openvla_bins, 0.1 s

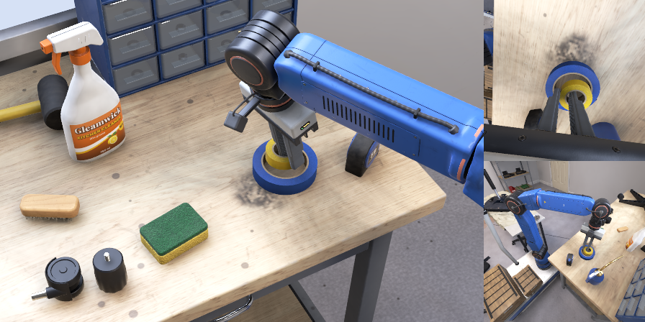R 84 -9 1361, 19 54 82, -61 -58 53, 17. Camera 1056, 0 -67 -74

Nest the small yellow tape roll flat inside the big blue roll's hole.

128 129 129 128 128 128 0
